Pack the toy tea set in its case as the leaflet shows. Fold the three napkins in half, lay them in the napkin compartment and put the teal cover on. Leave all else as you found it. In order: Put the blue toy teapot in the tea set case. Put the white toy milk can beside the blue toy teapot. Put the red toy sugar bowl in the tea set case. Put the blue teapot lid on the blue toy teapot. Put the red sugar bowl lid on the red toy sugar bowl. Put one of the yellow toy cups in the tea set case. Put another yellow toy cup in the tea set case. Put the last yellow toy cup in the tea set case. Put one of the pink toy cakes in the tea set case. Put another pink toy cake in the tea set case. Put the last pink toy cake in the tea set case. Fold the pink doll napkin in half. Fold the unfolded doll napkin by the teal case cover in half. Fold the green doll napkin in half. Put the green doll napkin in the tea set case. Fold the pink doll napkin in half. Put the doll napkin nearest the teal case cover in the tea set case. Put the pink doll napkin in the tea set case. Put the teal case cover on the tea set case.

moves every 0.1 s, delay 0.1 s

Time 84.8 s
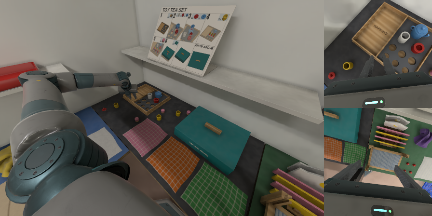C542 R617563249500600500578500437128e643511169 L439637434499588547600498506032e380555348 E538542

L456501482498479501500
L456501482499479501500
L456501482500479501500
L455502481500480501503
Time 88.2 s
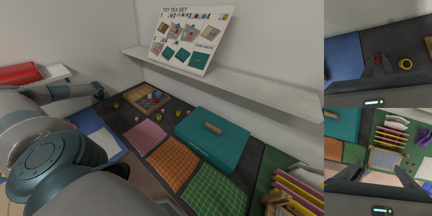C542 R617563249500600500578500437128e643511169 L379652422472591532575500566027e364560328 E538542

hold
L500498499500500500492
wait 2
L500499499
L500499499500500500495
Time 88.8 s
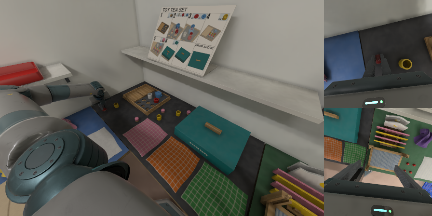C541 R617563249500600500578500437128e643511169 L379652422472591532575500566019e364560328 E538542

hold
L500498499500500500496
hold
L500498498500500500497
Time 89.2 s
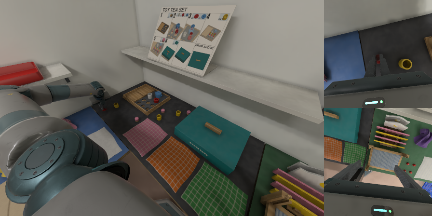C541 R617563249500600500578500437128e643511169 L379652422472591531575500566013e364559329 E538542

L500499498500500500497
L500499499500500500497
L500499499501500500506
hold
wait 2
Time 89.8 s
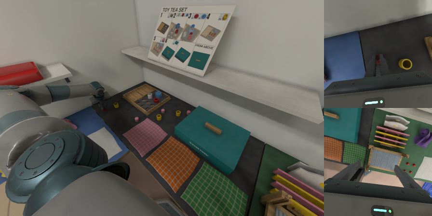C541 R617563249500600500578500437128e643511169 L378652422472591532575500566013e364560328 E538542

hold
L500492499
L500485499
L500475499
L503469499500501500500
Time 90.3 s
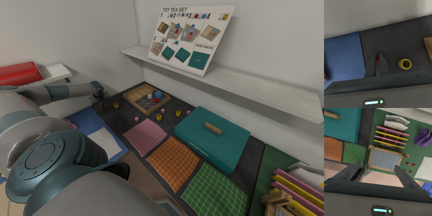C542 R617563249500600500578500437128e643511169 L378650421472591532575500566013e364559327 E538542

L515472500499504500500e499501498
L529479501499507500500e503501505
L543487502499510500500e506499510
L549491503500512500500e509497515
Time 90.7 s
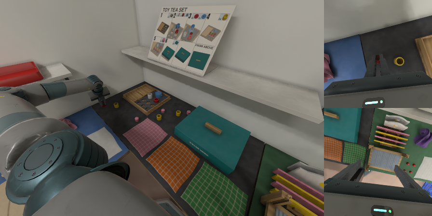C541 R617563249500600500578500437128e643511169 L383641422474591533578500563013e363560326 E538542

L552493502500513500500e510497516
L553494502500514500500
L552494503500515500500
L551495504499516499500
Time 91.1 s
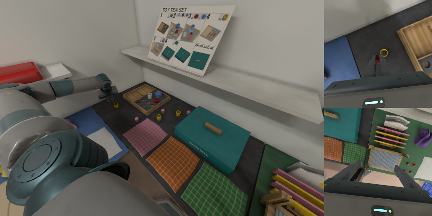C542 R617563249500600500578500437128e643511169 L401639423479591536587500550013e366559331 E538542

L548497504498517499500
L548498504497519499500
L547499505498520499500
L547499505498520499500
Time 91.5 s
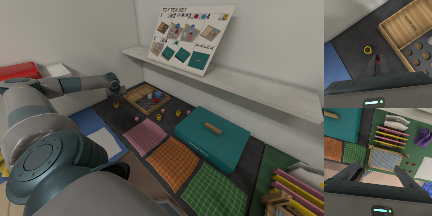C542 R617563249500600500578500437128e643511169 L419638424487592538595501531013e371557338 E538542

L547499505499520499500
L547498505499521499500
L546498505500521499500
L547498505500520499500
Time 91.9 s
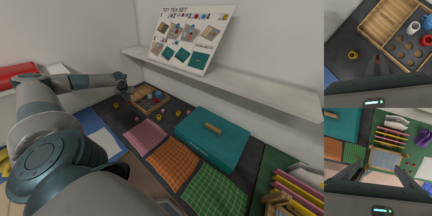C542 R617563249500600500578500437128e643511169 L436638426497593538600501506013e377555345 E538542

L547499505501520499500
L547498505501520499500
L547499505502520499500
Re500500502 L547498505502520499500e522494519
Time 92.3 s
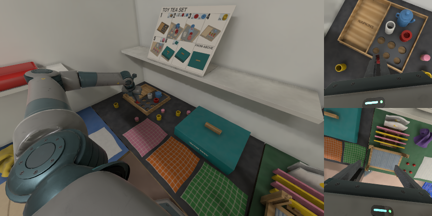C542 R617563249500600500578500437128e643511169 L453638428508592538598500480013e384554351 E538542

L546498505503520499500e524493519
L546498506503520499500
L542500513502517499500
L539501521501514499500
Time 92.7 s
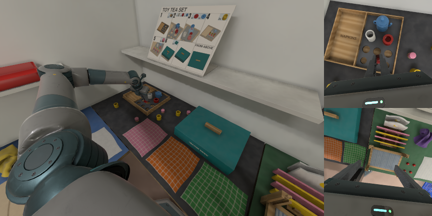C542 R617563249500600500578500437128e642511169 L470638430518591537590500456013e392552358 E538542

L536502527500512499500
L534502527501511500500
L528501523501509500500
L521500517501507500500
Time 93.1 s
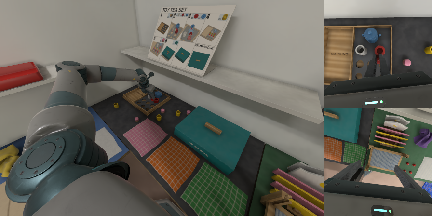C542 R617563249500600500578500437128e642511169 L484639439524591533581500442013e404552365 E538542

L512499509
L505499503
hold
hold
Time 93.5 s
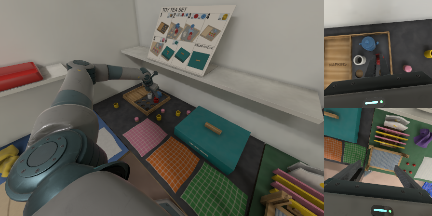C542 R617563248500600500578500437128e642511169 L489640443526591532578500437013e410552368 E538542

hold
L500499499
L500501499
L500502499
L500504499
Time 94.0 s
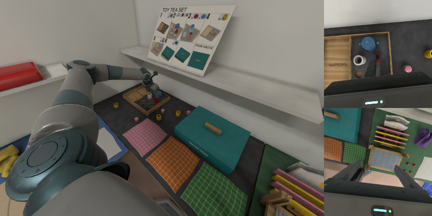C542 R617563248500600500578500437128e642511169 L489640443526591532578500437013e410553368 E538542

L500504499
L500504499
L500504499501500499500
L499504499
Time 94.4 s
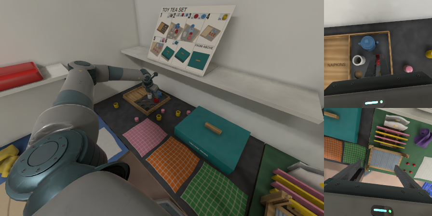C542 R617563248500600500578500437128e642511169 L490642443526591533578500437013e410553369 E538542

L499504499
hold
L500501499
hold
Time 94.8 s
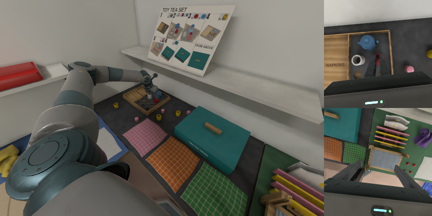C542 R617563248500600500578500437128e642511169 L489644443527590533578500437013e410554369 E538542

hold
L500499499500500500513
hold
hold
hold
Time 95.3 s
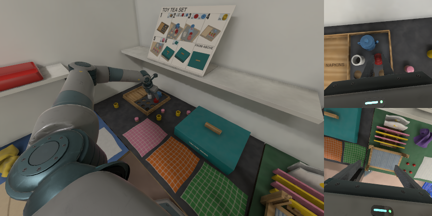C542 R617563248500600500578500437128e642511169 L489644443527590533578500437026e410554369 E538542

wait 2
L497494496
Re500500503 L495490491500499500500e494494497
L493486484500497500500e488492494
L493487477500494500506
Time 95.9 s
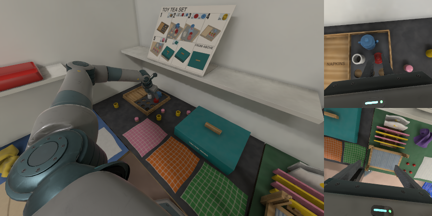C542 R617563248500600500578500437128e642511169 L488641441526590533579500438026e408552367 E538542

L498490469500489501500
L503495464499484501504
L507499460500481501500
L508500460500480501504
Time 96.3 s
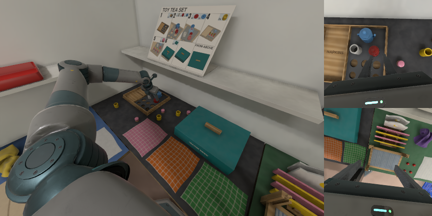C542 R617563248500600500578500437128e643511169 L488639431521591537587500450036e404551366 E538542

L508500459501480501500
L508500459501479500505
L508500459501479500500e516499508
L508500460502479500504e519498510
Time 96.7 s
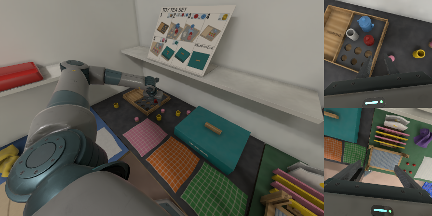C542 R617563249500600500578500437128e642511169 L490640416510590542596502473045e405552366 E538542

L508499460503480500500e523498511
L507500459503480500505
L507500459503480499500
L507500461504480499500
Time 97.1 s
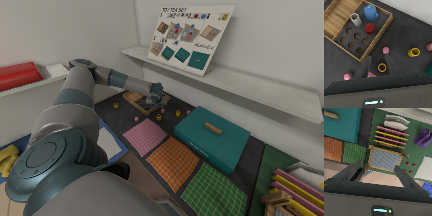C542 R617563248500600500578500437128e642511169 L493640402499589546600502499054e412551370 E538542

L506501467503483499500
L505500474503487500500
L502500485
L501499493501497500503
